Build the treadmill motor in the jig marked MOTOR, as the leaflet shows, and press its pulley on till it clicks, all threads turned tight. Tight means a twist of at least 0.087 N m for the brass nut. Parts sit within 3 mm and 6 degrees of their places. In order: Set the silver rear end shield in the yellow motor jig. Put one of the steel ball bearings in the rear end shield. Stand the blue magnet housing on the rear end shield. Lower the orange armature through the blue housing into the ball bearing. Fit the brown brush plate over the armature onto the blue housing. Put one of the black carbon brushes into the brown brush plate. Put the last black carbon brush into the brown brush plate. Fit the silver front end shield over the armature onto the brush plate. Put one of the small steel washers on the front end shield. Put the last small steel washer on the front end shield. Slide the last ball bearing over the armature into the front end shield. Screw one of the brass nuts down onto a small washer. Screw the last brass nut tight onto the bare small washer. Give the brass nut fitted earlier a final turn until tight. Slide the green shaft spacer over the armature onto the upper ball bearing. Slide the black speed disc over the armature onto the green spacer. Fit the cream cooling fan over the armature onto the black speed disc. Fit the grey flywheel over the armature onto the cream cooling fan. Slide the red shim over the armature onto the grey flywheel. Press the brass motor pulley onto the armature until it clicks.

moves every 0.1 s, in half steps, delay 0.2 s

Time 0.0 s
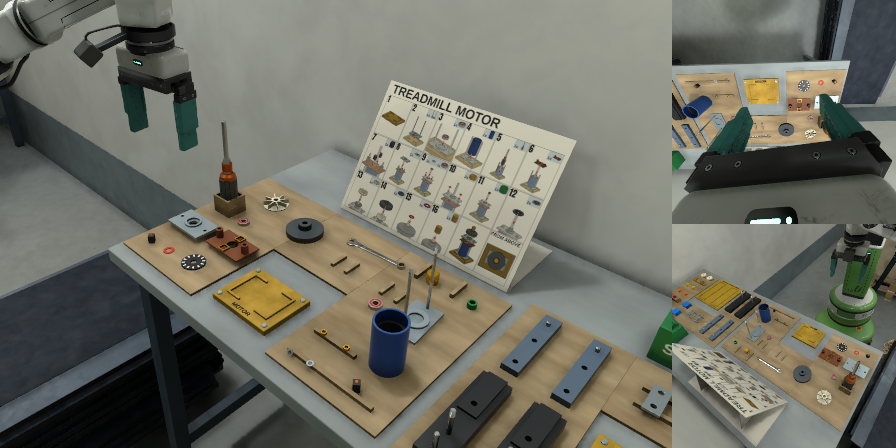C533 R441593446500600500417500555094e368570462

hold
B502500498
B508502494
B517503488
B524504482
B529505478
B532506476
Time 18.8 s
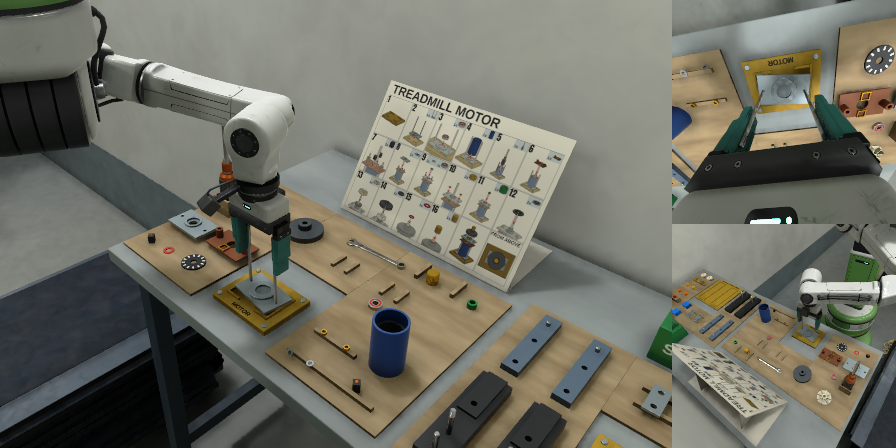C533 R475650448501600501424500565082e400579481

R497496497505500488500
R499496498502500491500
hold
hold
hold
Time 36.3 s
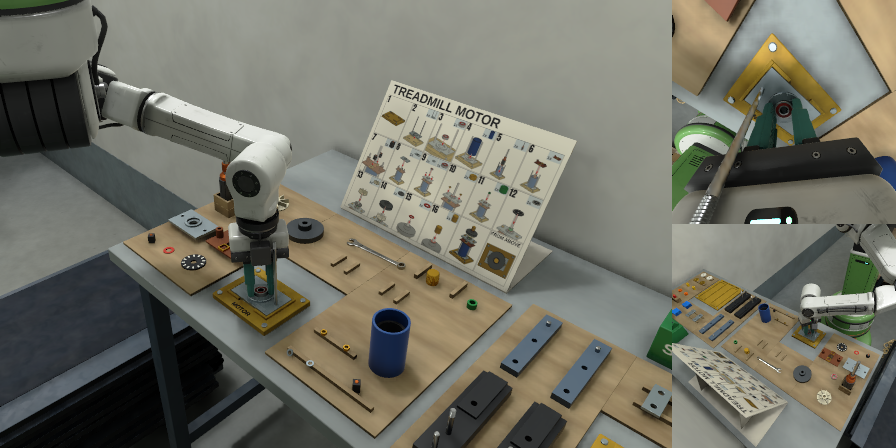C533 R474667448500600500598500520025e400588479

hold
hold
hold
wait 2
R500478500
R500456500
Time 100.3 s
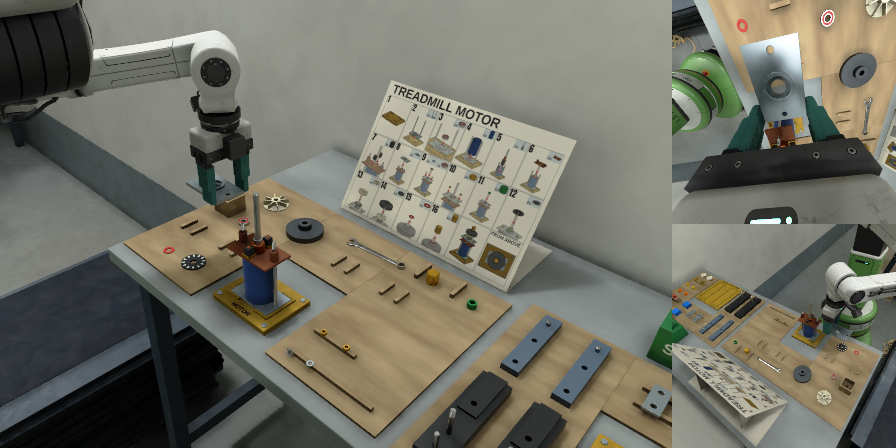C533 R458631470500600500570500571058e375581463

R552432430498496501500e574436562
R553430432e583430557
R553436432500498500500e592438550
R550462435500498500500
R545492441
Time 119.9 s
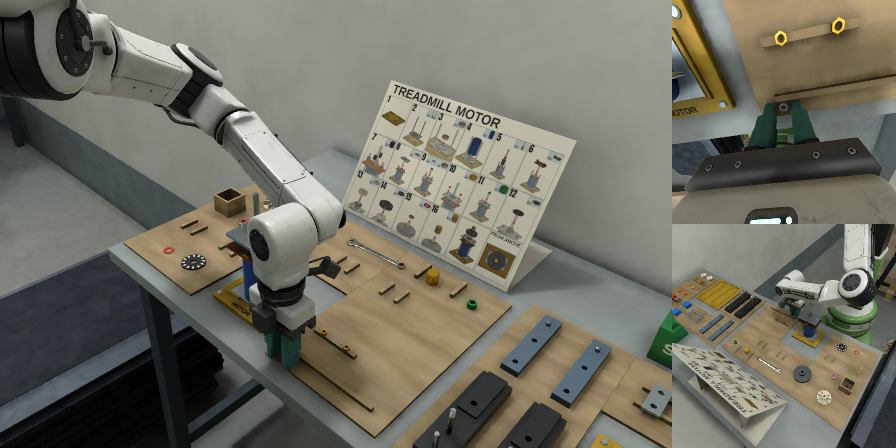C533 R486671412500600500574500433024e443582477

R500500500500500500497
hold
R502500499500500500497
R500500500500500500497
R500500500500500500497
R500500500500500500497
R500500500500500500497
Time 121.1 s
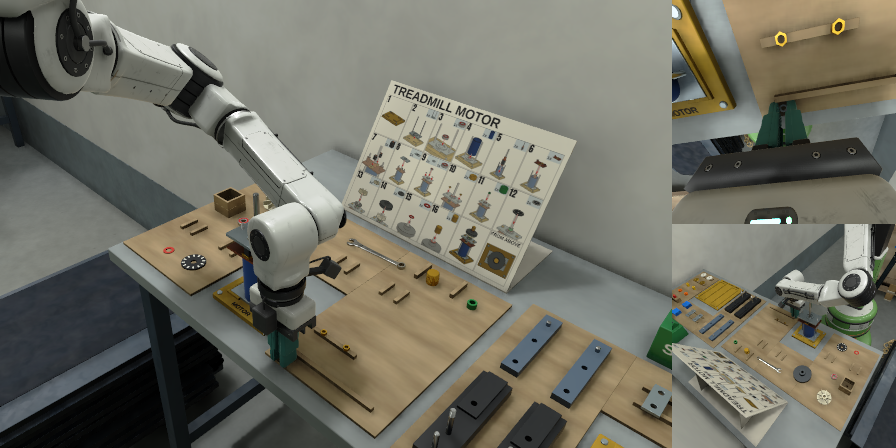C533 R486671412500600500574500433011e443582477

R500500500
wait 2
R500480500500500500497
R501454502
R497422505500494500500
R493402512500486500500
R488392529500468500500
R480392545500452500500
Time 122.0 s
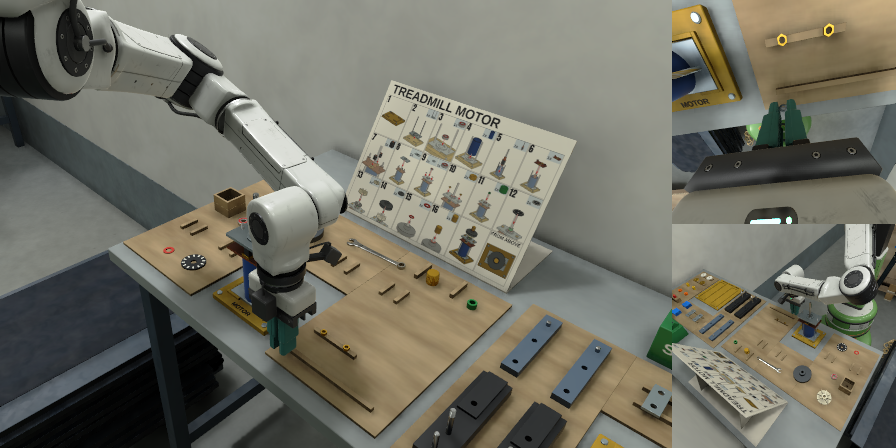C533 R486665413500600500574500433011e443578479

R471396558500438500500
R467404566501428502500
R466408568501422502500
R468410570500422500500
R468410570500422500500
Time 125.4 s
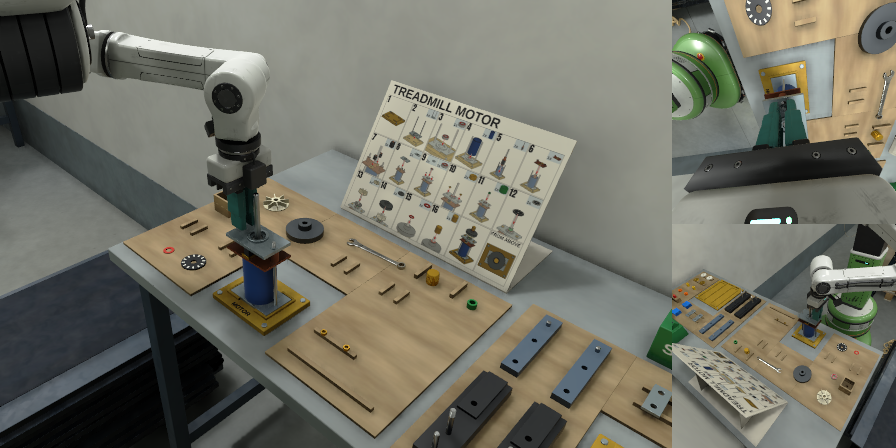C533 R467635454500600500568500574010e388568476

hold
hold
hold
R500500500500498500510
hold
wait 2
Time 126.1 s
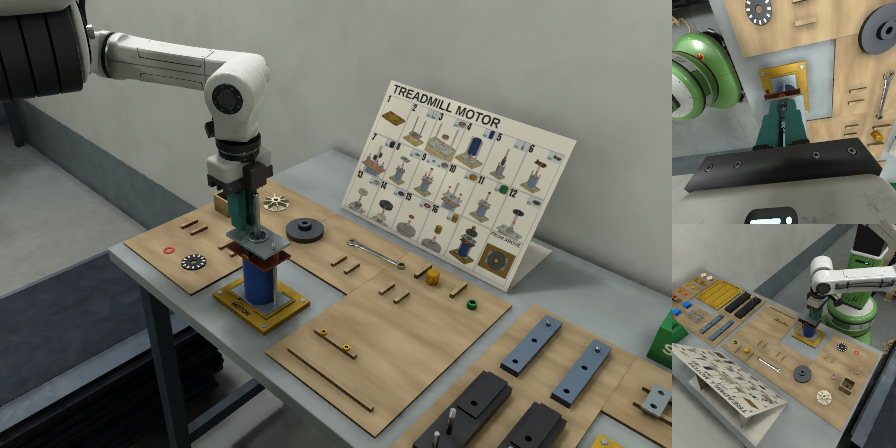C533 R467636454500600500567500574010e388568476

hold
hold
hold
hold
R499476498
R497458505
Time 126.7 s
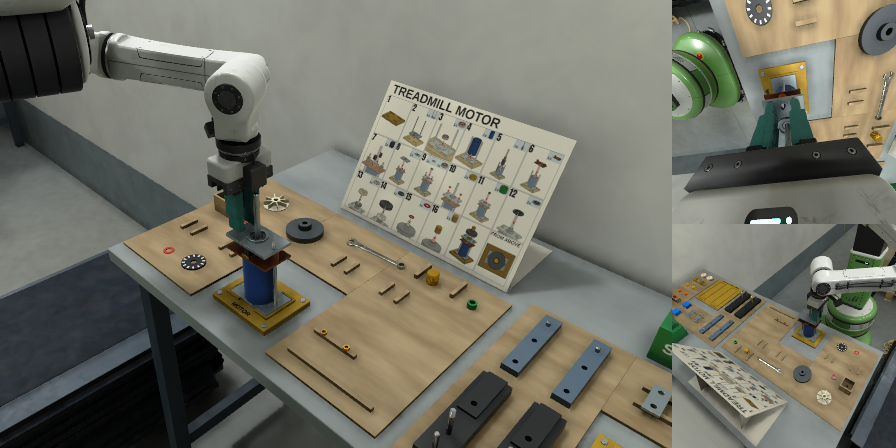C533 R467636454500600500567500574020e387569475

R493466533502498501500
R489492568504494505518
R485530590504492505500
R481560599504490505500
R480576602504490505500
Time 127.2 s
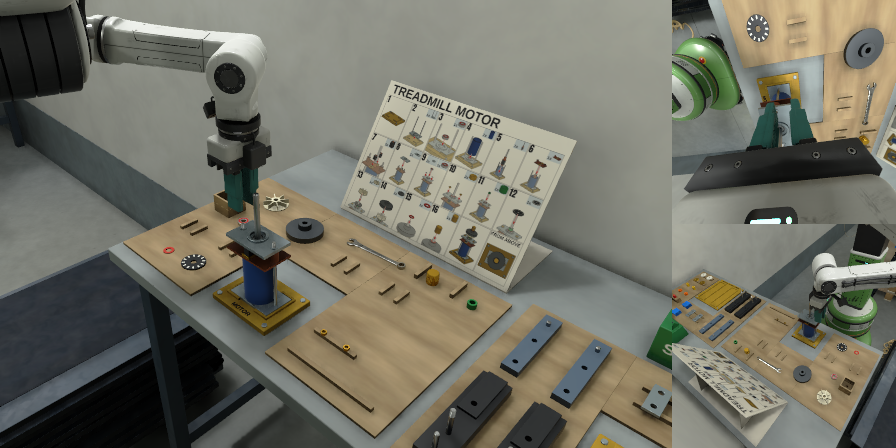C533 R465631463498600501565500576020e386564476

R482578601504492505500
R482578601506492505500e515520500
R482578601506490505500
R483574599506490505500
R485568590506492505500
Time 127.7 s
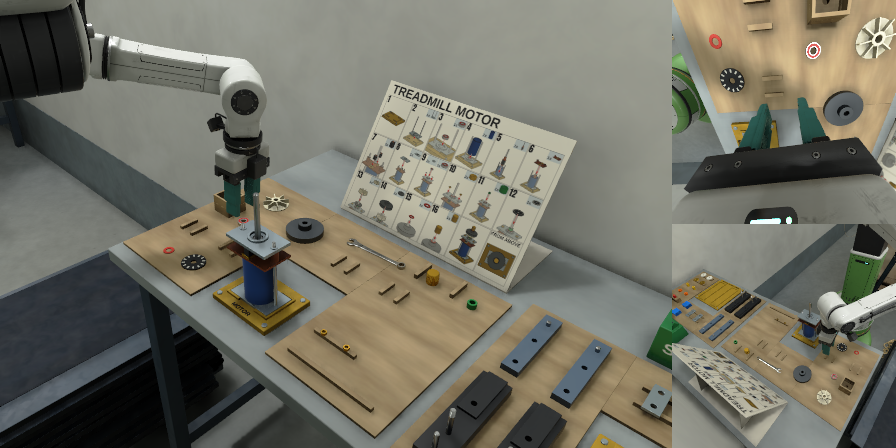C533 R460651490493600504558501581038e386569474

R489552568505494503500
R493536546
R499516523502498501500
R500504508
hold
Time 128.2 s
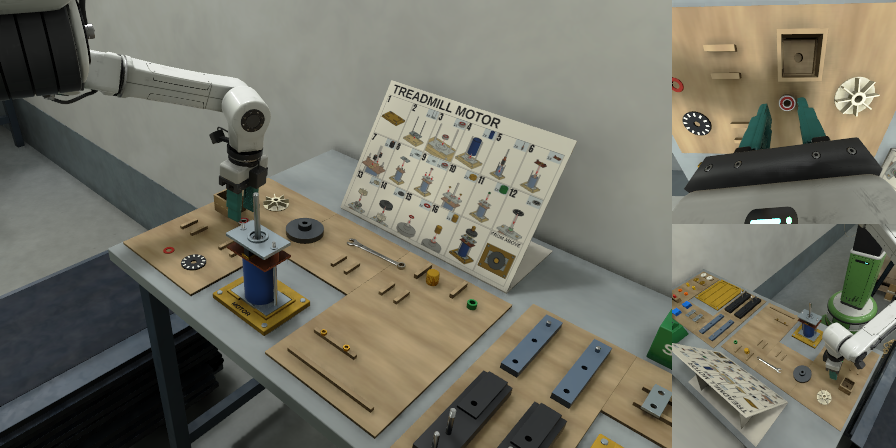C533 R457665508490599506553501584038e392575475

hold
R502512499
R504524501
R504526501
R502518499
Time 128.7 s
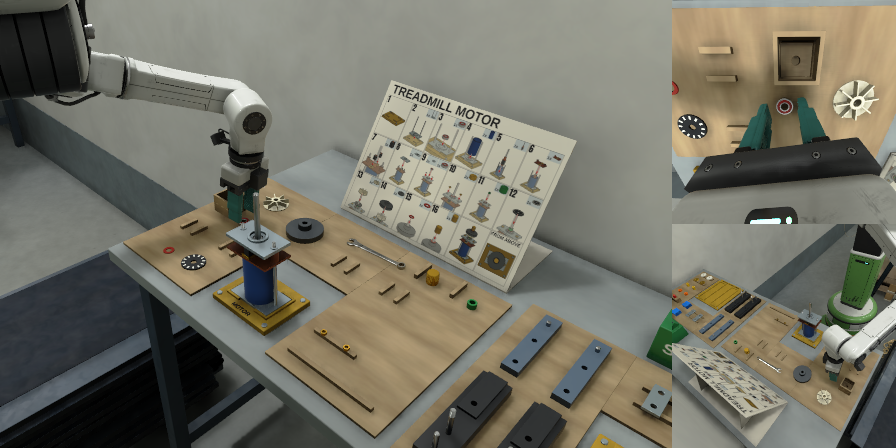C533 R457667509489599506553500585038e393576475

R500508500
hold
hold
R500498500500500500493
hold
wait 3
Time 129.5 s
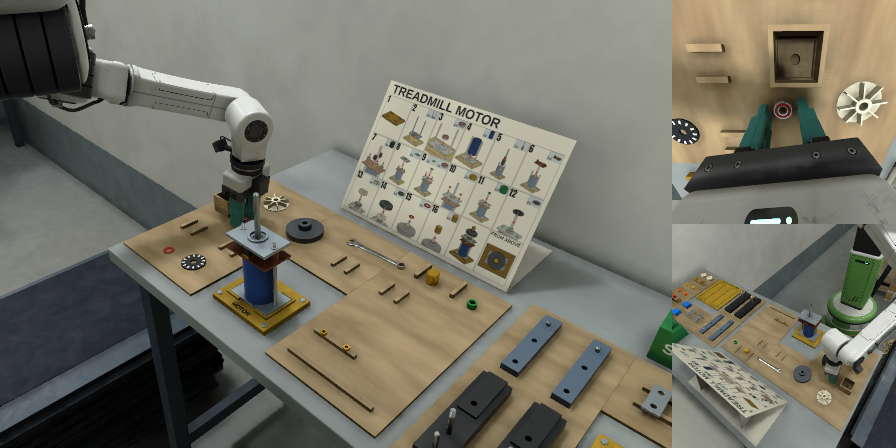C533 R458670509489599506553500585038e395579475

R499500498500500500493
hold
R500500500500500500493
hold
R500500500500500500493
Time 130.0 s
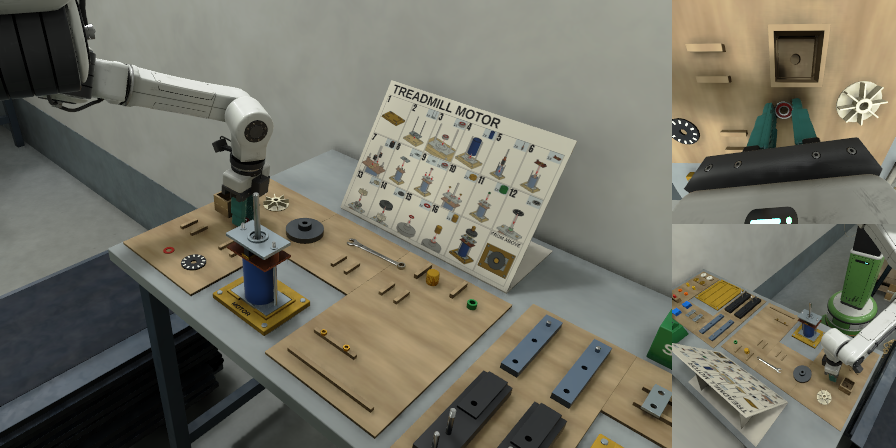C533 R458670509489599506553500585025e395579475

hold
hold
R500478500
R501454496e488472508
R506424484e481452512
R508406464
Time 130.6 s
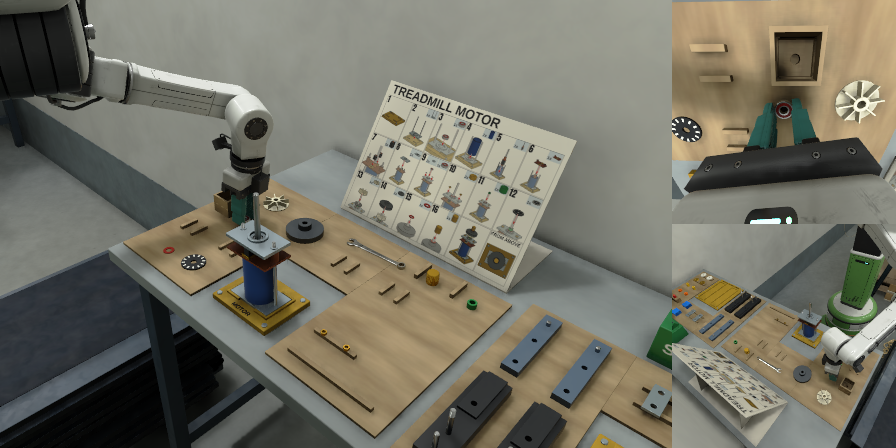C533 R458667509489599506553500585024e394578475

R516402441
R521410421
R524414412
R522414410
R523414408e508462512
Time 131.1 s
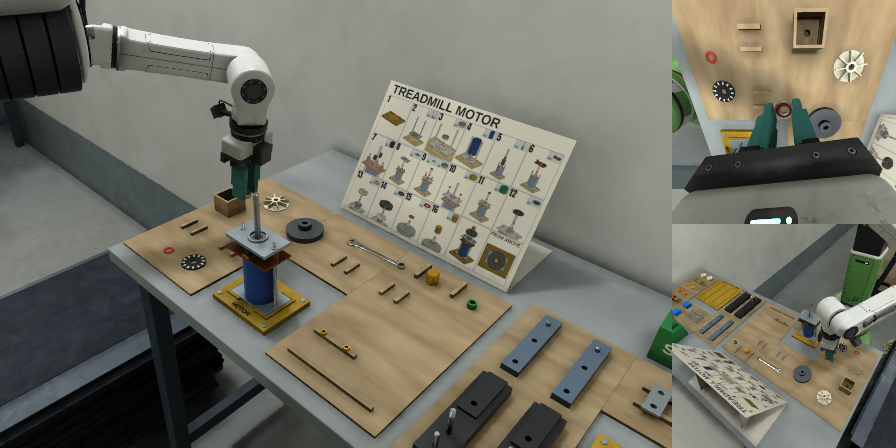C533 R461644495489599507553500585024e389566477

R523416408e513462515
R525416407e526466517
R525416409e534480517
R525414409e543488519
R523416410e551500518
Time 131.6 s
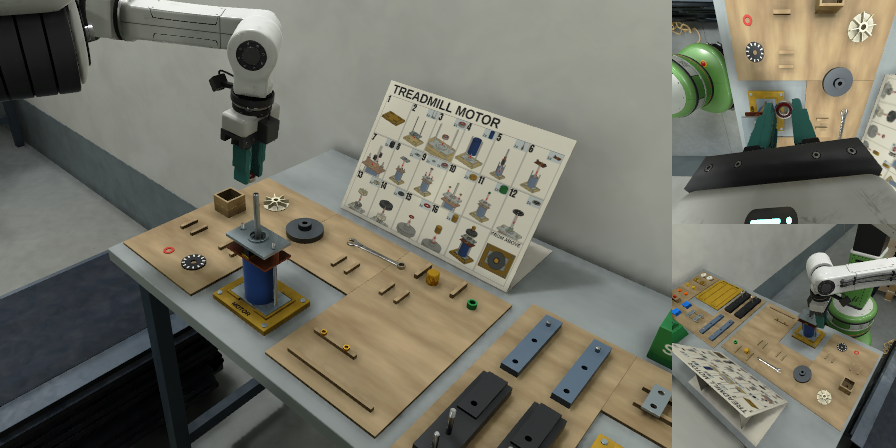C533 R467621471489599507553500585024e391557480

R522422412
R522436419e570494519
R515478445e548496513
R507516475
R502522493
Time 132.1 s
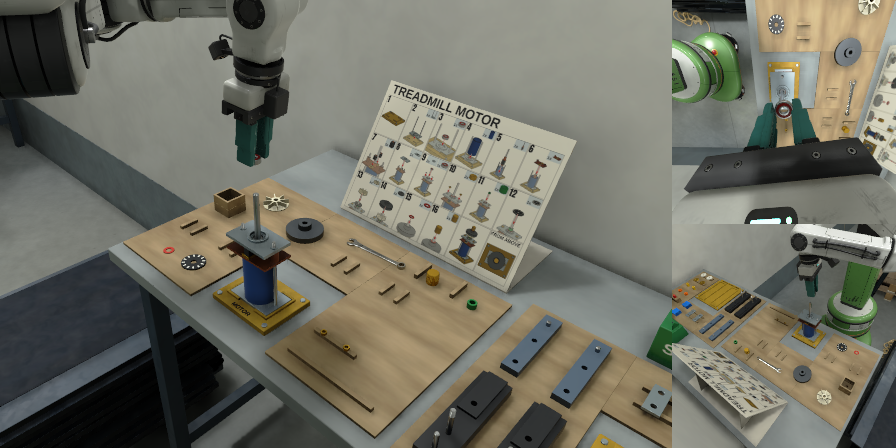C533 R473602449489599507553500585024e406554485

hold
hold
hold
R500518500e496492501
R500536500e494498500
R500542500e496500499
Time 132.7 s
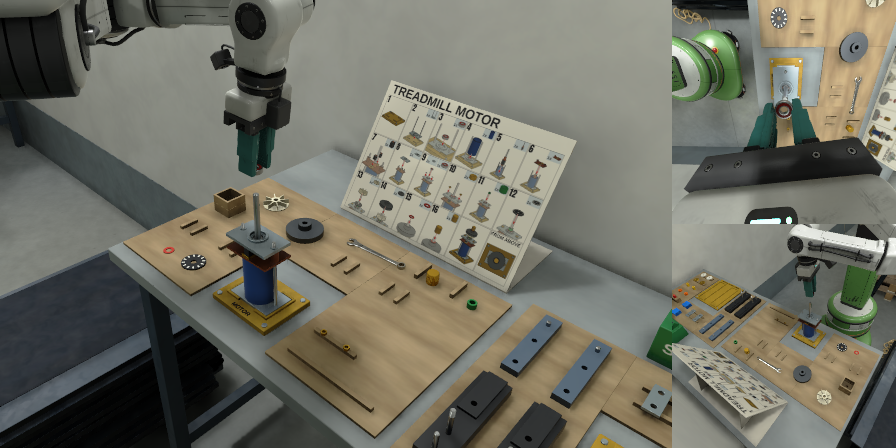C533 R473606448489599506553500585024e409555485

R502540499499500498500e494502500
R500536500e495512497
R500536500
R500546500
R500560500
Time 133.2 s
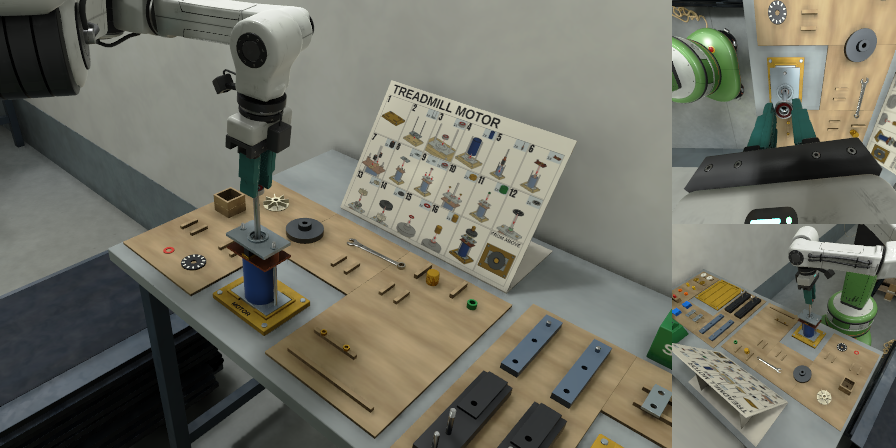C533 R474616448490599506553500585024e408556485

R498562501499500498500
R499556498496500495500
R499544498493500490500
R502534499491500484500
R502522499
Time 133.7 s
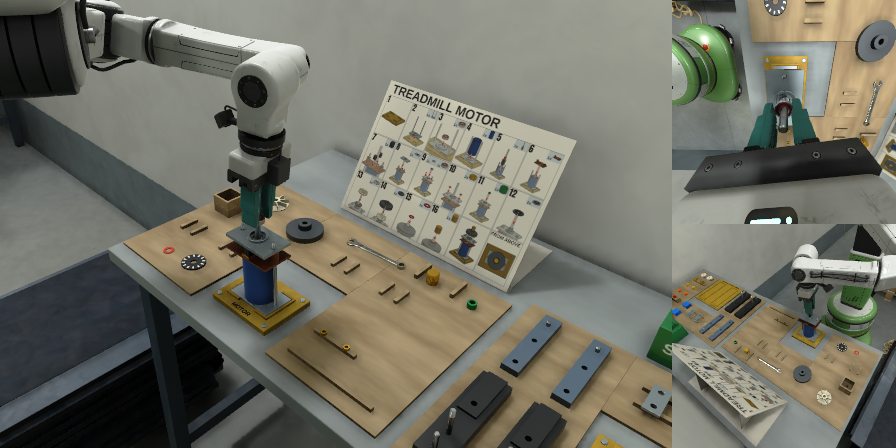C533 R473630448491599505553500585024e405565482

R499512498
R498504501
R497500503
R498500501501500502500
R500500500504500505500
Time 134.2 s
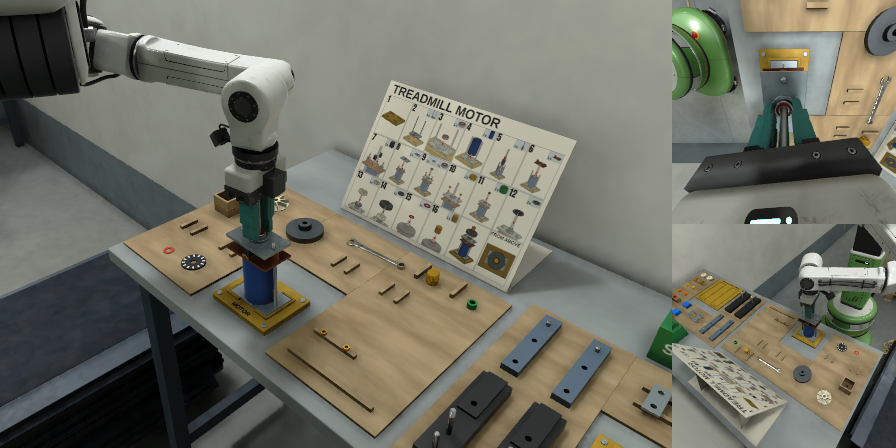C533 R473636448498600501553500585024e399569480

R500502500504500505500
R500502500504500505500
hold
hold
hold
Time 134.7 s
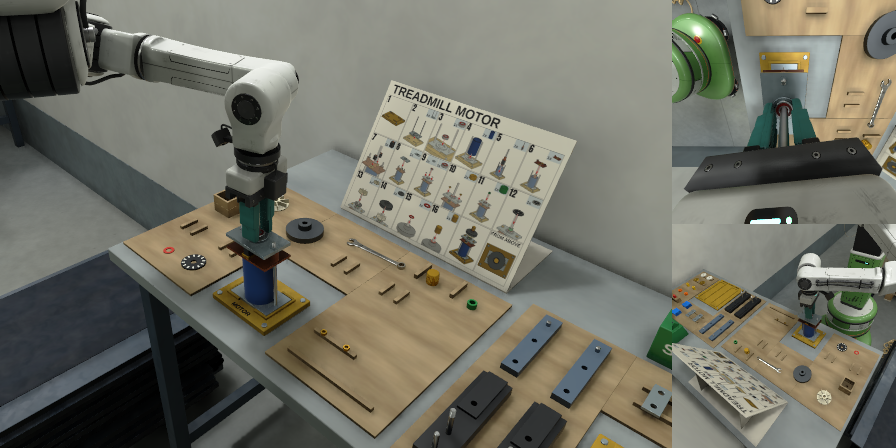C533 R473636448495600503553500585024e401569480

R500498500500500500510
hold
hold
R499500498
hold
hold
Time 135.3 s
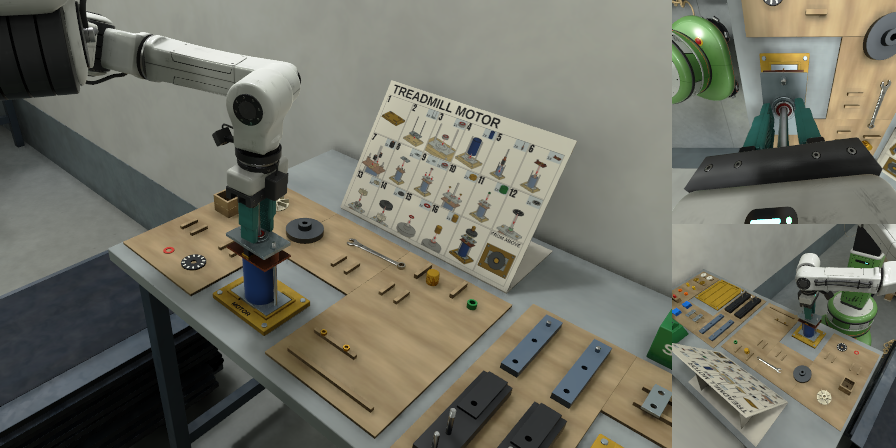C533 R473636448494600504553500585034e402569481

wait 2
R500478500
R500456500
R500434500e505460511
R500420500e508452512
R502412499e508448512
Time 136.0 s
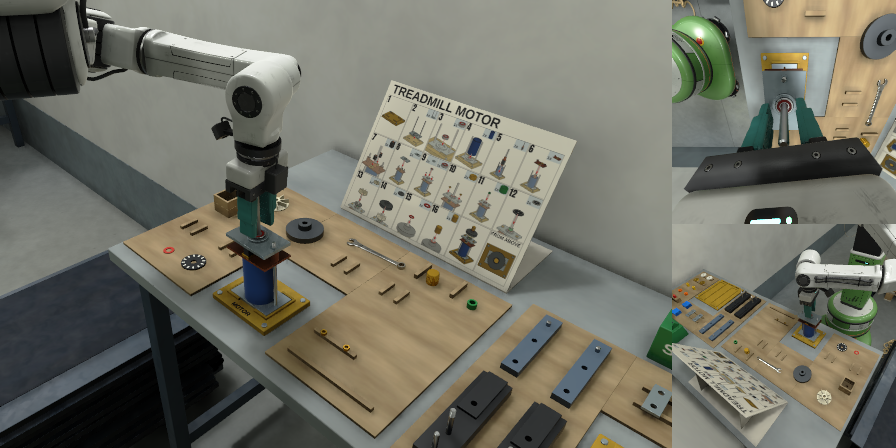C533 R473632448495600504553500585034e402567481

R505420496500504500500e514456511
R525468480498520501500e539480513
R549526461498536499493
R561570453497542497500
R561588453497542497500
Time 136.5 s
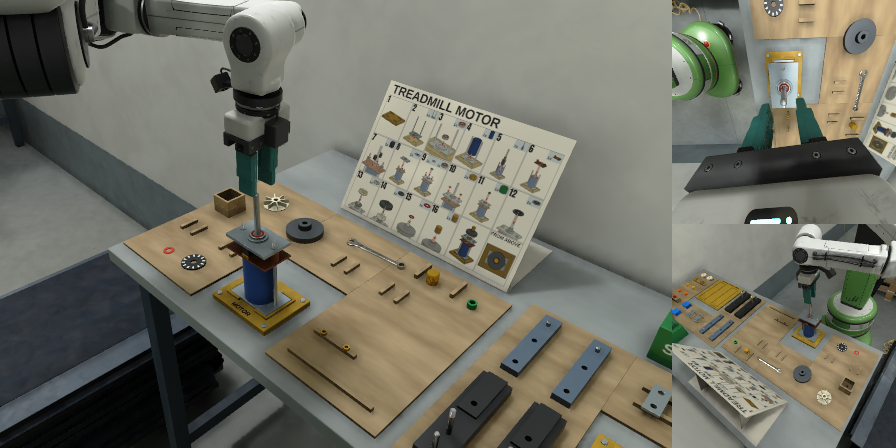C533 R475614446495600504558500581034e406556484

R561596453495540497500
R561598453497540497493
R559598453497542497500
R555596455497540497500
R546596464497532497500e555544475
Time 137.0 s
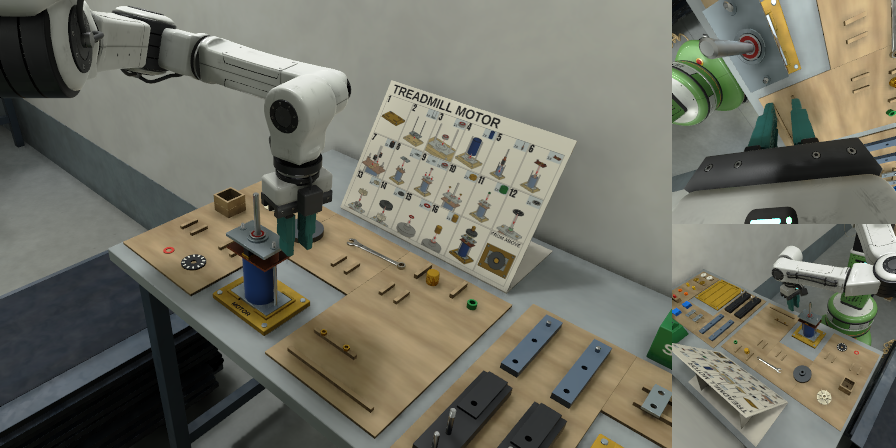C533 R492636434498600502584501554020e428570483

R532594474499522496500
R519576486499512498500
R508552493499506498500
R502524499
hold
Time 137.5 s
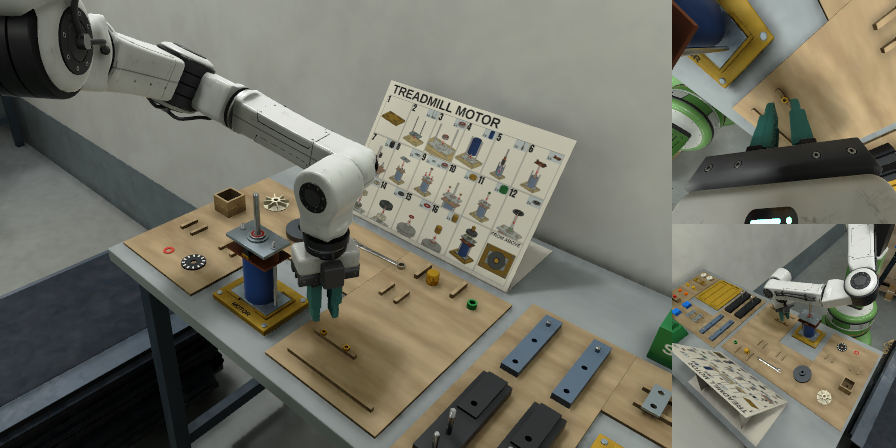C533 R502661426500600500595500531020e441582477

hold
hold
hold
R499512498500490500500
R499524498500482500500
R498524499500486500500
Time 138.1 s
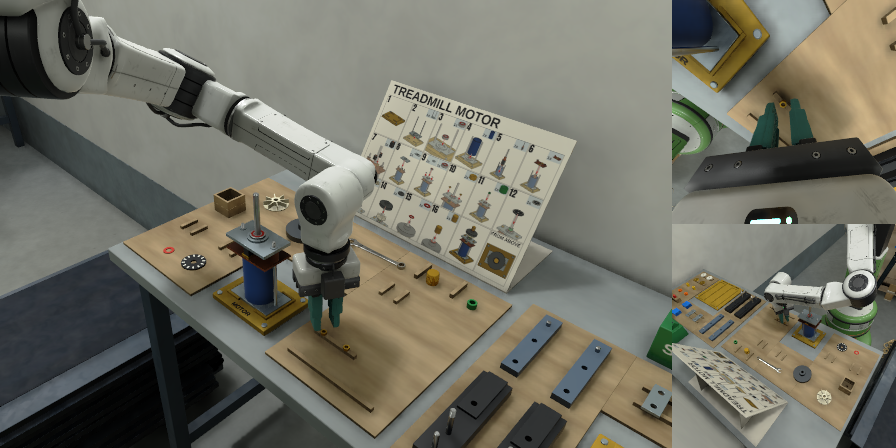C533 R502664425500600500595500530020e440583476

R498516499500494500500
R499508498
hold
R500500500
R500500500500500500493
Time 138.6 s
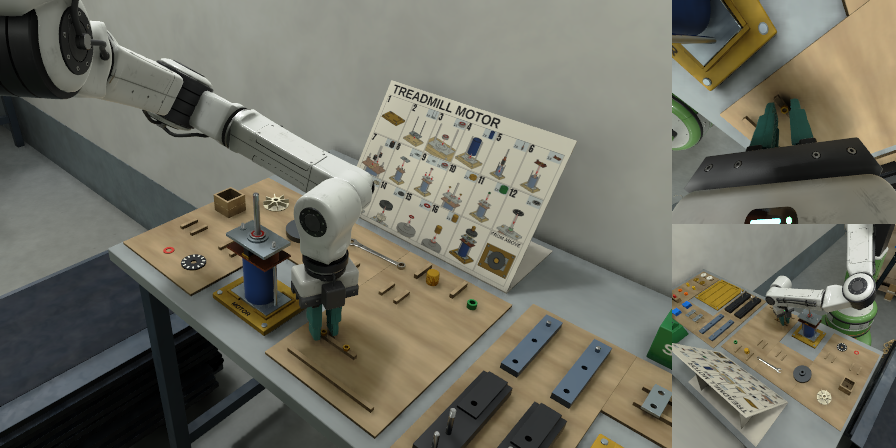C533 R502669425500600500592500539020e439587475

hold
hold
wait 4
R500498500500500500494
R500498500500500500495
R500500500500500500497
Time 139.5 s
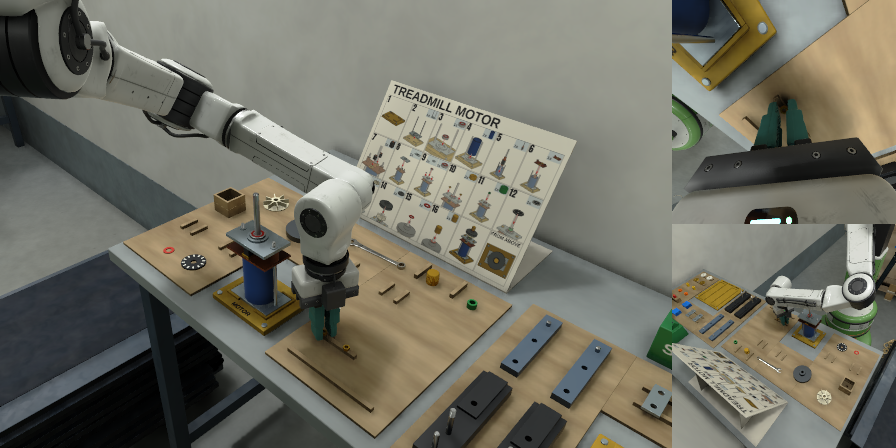C533 R502669425500600500592500539013e439587475

R500500500
R500500500500500500497
R500500500500500500497
R500500500500500500497
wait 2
R500480500
R500456500500498500500
R497426503500488500500
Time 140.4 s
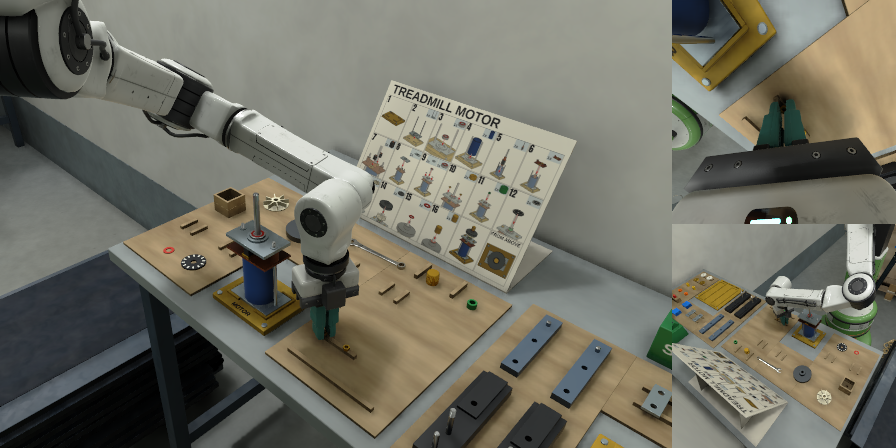C533 R502669425500600500592500539009e439587475

R493408504500472500500
R484416511500444500500e477480513
R479438514500418500500
R476456517500404500500
R474466518499400502500
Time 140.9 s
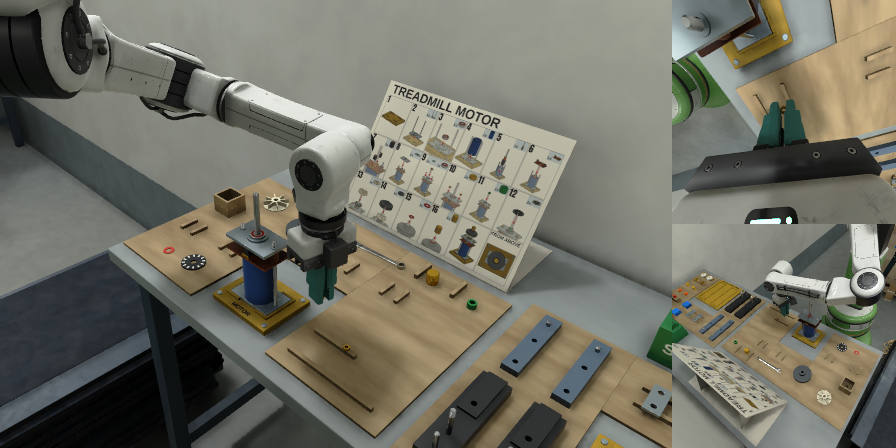C533 R500649427501600500577499564009e436581478

R475470520499400502500
R474470518500400500500
R474470518502400499500e463506496
R474470518500400500500e474476512
R475468520500400500500e475468516
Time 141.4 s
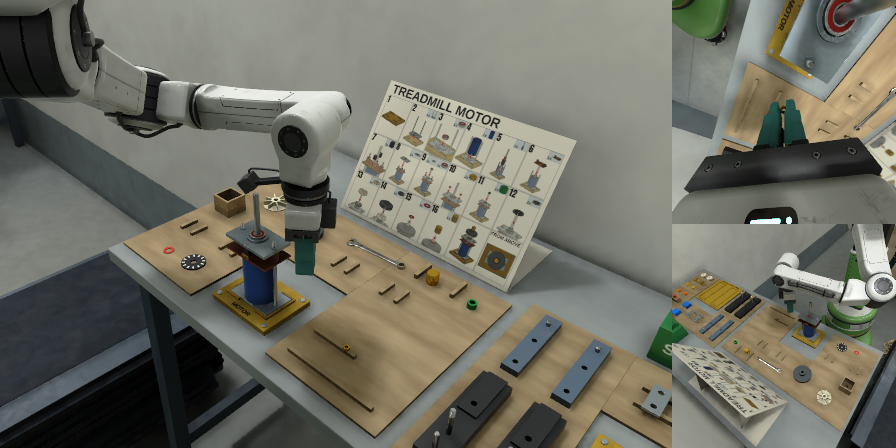C533 R493640432501600500497500600009e424589475

R475468520500400500500e473468514
R476468517498400501500e475462516
R476470517498398501500e472470510
R474470518500400500500e471474507
R474470518500402500500e471472507
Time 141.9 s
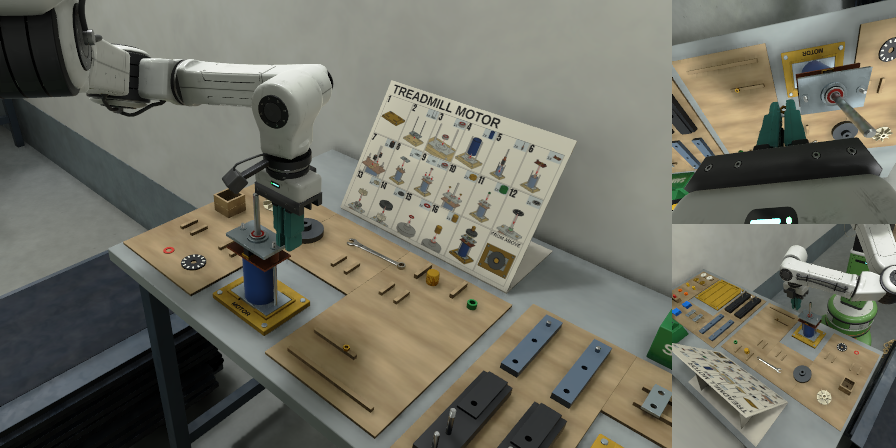C533 R487632437500600500419500559009e416582478

R478480517500412500500e473476506
R483494513500426500500e475494499
R490514507498456501500
R495530504498482501500
R498524501
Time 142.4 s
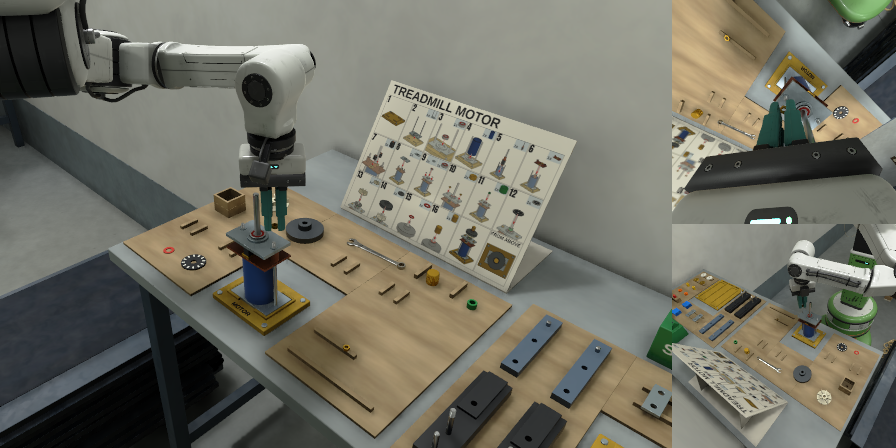C533 R481628441500600500401500485009e409576480

hold
hold
hold
R500510500502500499495
R500520500500494500500
R500518500500466500500
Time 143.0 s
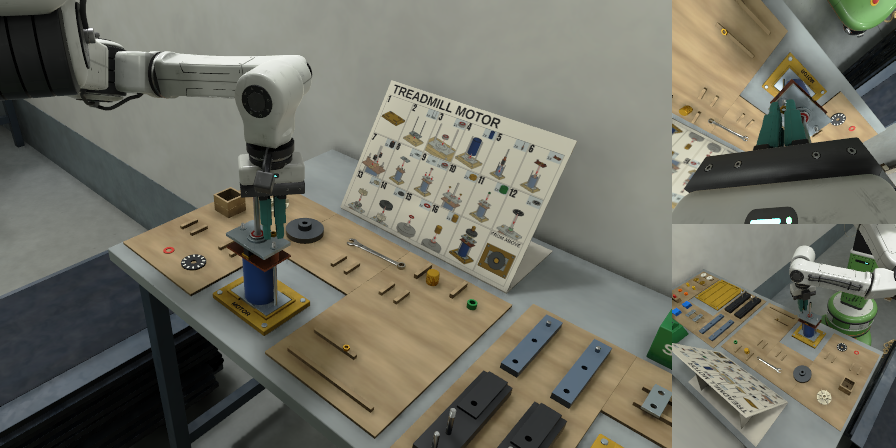C533 R481631441500600500402500482009e407579478

R500510500500438500500
R502506499500424500500e496538478
R500506500500422500500
R500506500500420500500
R500504500500434500500
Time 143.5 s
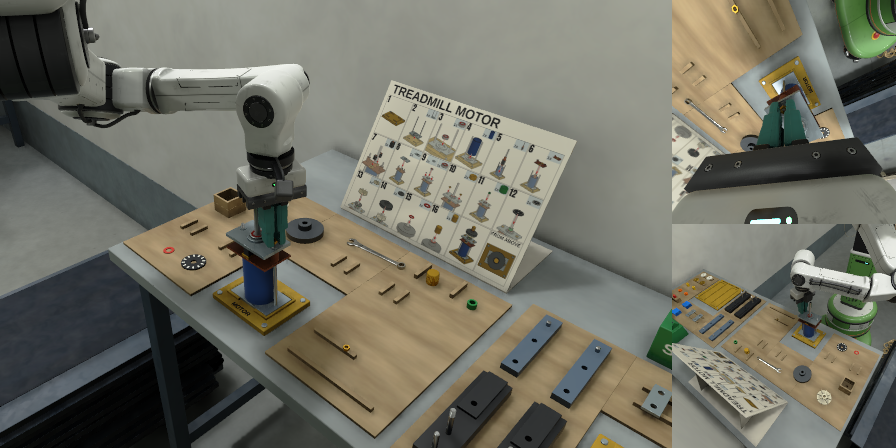C533 R481635441500600500415500447009e405587474

R500504500500502500500e503496503
R499502498500574500500e505454530
R499502498500612500500
R499502498500622500500
R499502498500622500500e515432535
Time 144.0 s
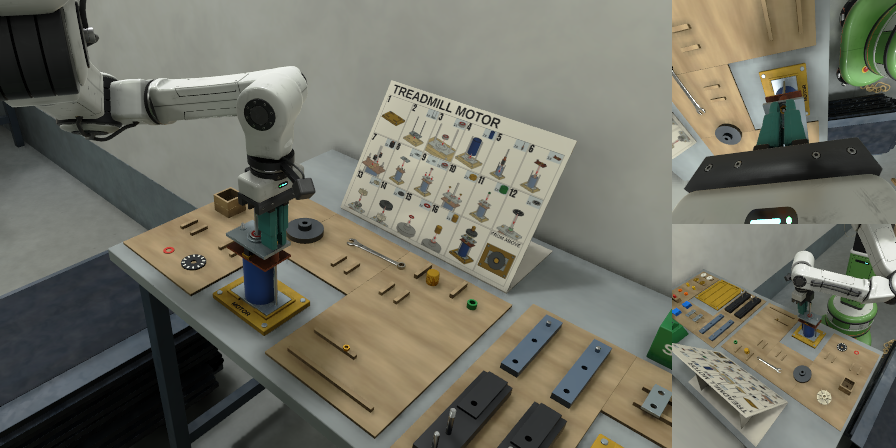C533 R481636441500600500426500433009e405589472

R499502498501622502500
R499502498502622499500
R499502498500622500500
R499502498500622500500e519440522
R498502499500624500500
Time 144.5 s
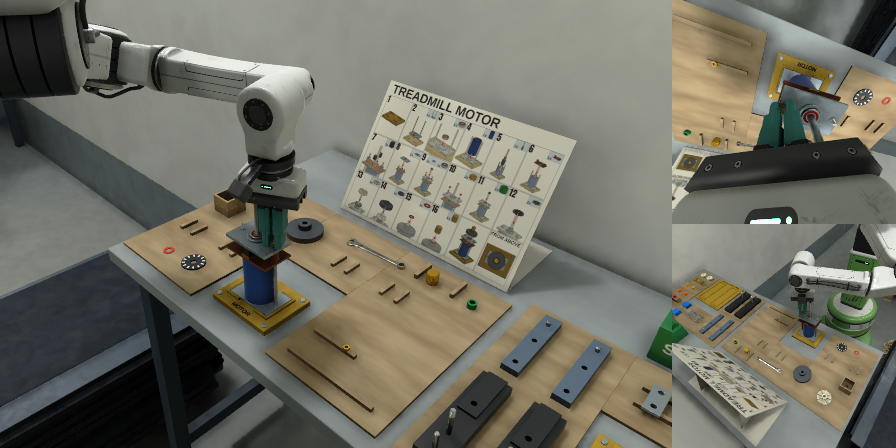C533 R481636441500600500406500535009e408573481

R498502499501624502500
R498502499501620502500e525444515
R498502499501616502500
R498502499500614500500e511484501
R498502501500612500500
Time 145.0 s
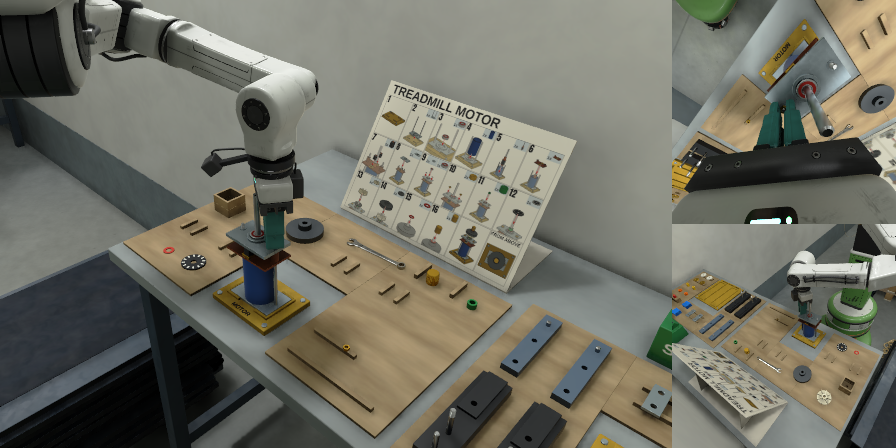C533 R481636441500600500488500599009e413558485

R498502501500610500500e499504498
R498502501501610502500e504498501
R498502501500612500500e501510496
R500502500500612500500
R500502500502610499500e500504500
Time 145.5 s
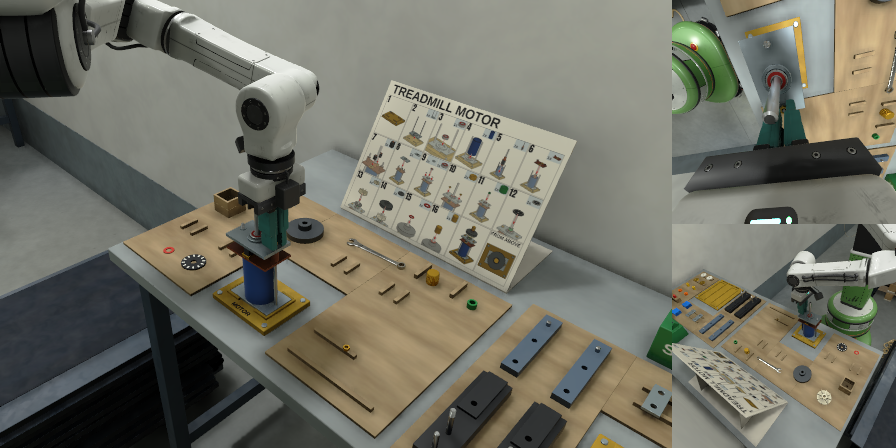C533 R481636441500600500577500564009e415555486

R498502501502610499500e502500499
R498502501500610500500e495512497
R500502500500610500500
R500502500500608500500e502500499
R500502500500610500500e502500499
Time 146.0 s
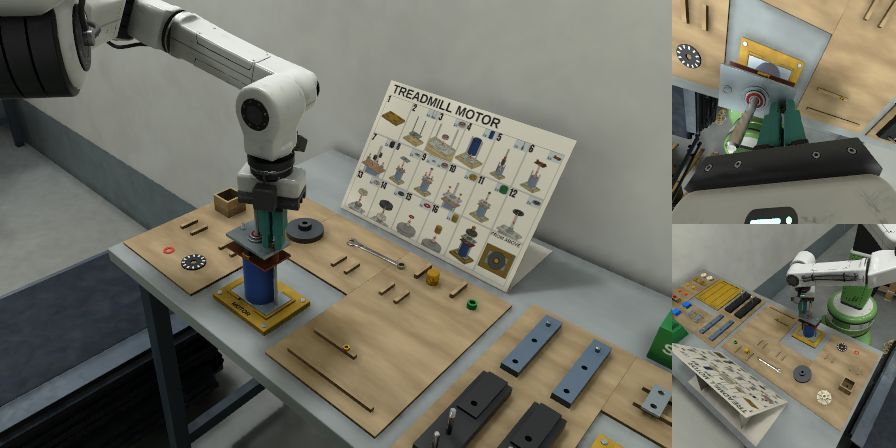C533 R481636441500600500595500470009e415556486

R500502500500610500500e496508499
R500502500500608500500e500502500
R500502500500608500500e501496502
R500502500500610500500e501496502
R500502500500590500500
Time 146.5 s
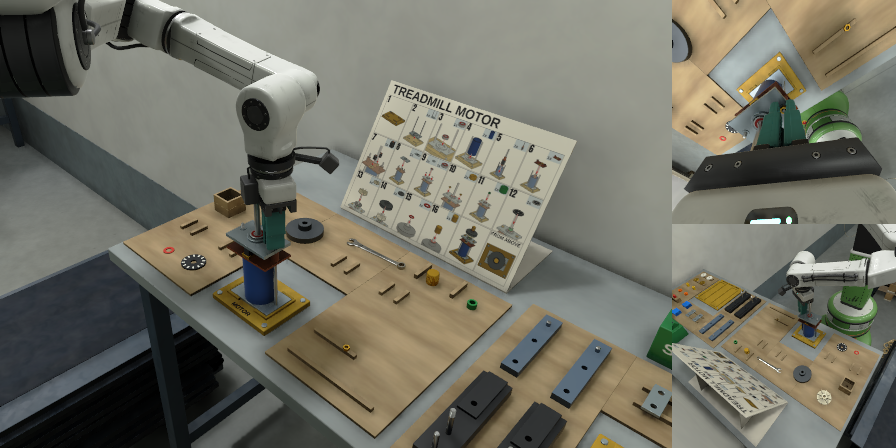C533 R481636441500600500527500404009e415555486

R500502500500548500500
hold
hold
R500502500500498500510
R500502500500498500507
